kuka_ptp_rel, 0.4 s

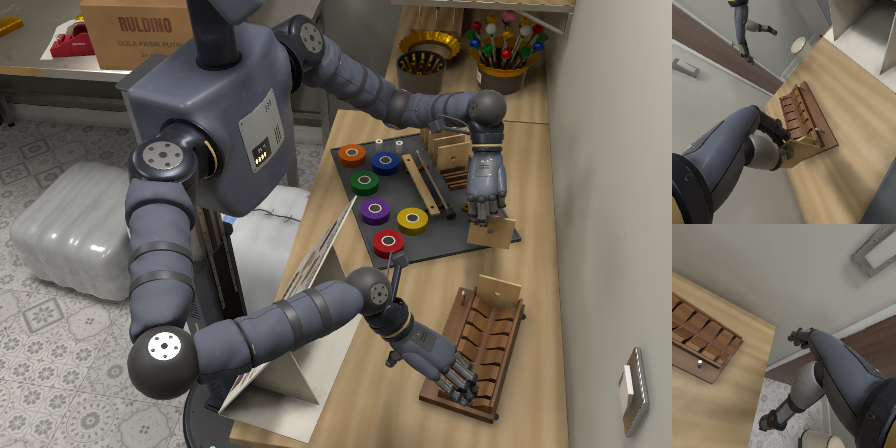R joints 76 58 -90 115 45 -64 65, 539 -226 212, 0 0 -100, 100 5 0, 96, tips 15 -23 117, 21 117 118, 4 118 119, -12 118 115, -28 114 95. L joints 33 34 -22 107 68 -88 -45, 510 167 225, 17 3 -98, -17 98 0, 0, tips 15 -39 124, 24 -55 125, 6 -54 126, -10 -43 56, -22 -42 51. Torso joints 846. Base. Camera 698 -834 1170, -33 64 -69, 90 43 -4

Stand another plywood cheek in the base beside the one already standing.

R: PTP_REL {A1 0.04, A2 -0.08, A3 0.01, A4 0.15, A5 -0.08, A6 -0.20, A7 0.14}
L: PTP_REL {A1 5.82, A2 -9.43, A3 -8.22, A4 -11.67, A5 -3.84, A6 3.16, A7 -5.23}
